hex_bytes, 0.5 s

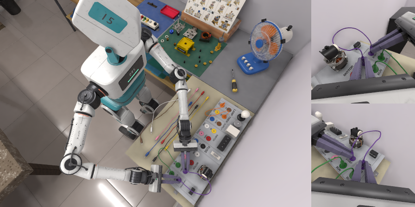R 60 1034 -21, 82 56 -7, -9 0 -100, 12. L 111 1034 39, 2 56 -83, -100 -1 -2, 12. Base. Camera 1096, -5 91 40, 100 6 0

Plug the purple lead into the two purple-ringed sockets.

6BC7F98B18027A07EFFFC6B98048AD7FB78C7FBFFE800800800
